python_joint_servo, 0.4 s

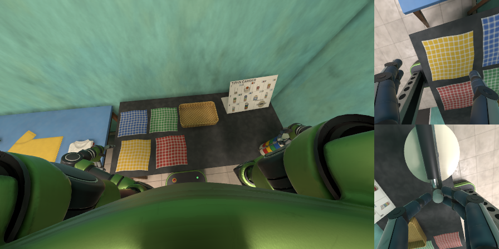R joints 70 5 108 34 -90 127, 285 -614 290, -1 0 -100, -98 18 1, 19, tips 0 -18 145, 12 18 146, -12 18 147. L joints 61 -10 114 40 -95 105, 298 471 229, 0 0 -100, 94 -35 0, 126, tips 0 75 145, 12 -74 147, -12 -74 147. Torso joints 843. Base. Camera 93 -7 1027, 43 -5 -90, -11 -99 0
right.servo_j([1.229, 0.094, 1.880, 0.585, -1.575, 2.222])
right.gripper.move(0.019)
right.move_thumb(0.000, -0.018, 0.145)
right.move_index(0.012, 0.018, 0.146)
right.move_middle(-0.012, 0.018, 0.147)
left.servo_j([1.071, -0.176, 1.983, 0.694, -1.659, 1.835])
left.gripper.move(0.126)
left.move_thumb(0.000, 0.075, 0.145)
left.move_index(0.012, -0.074, 0.147)
left.move_middle(-0.012, -0.074, 0.147)
torso.move(0.843)
base.move(0.000, 0.000, 0.000)

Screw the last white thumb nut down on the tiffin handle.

right.servo_j([1.244, 0.121, 1.848, 0.657, -1.669, 2.079])
right.move_thumb(0.000, -0.019, 0.145)
right.move_index(0.012, 0.017, 0.146)
right.move_middle(-0.012, 0.017, 0.147)
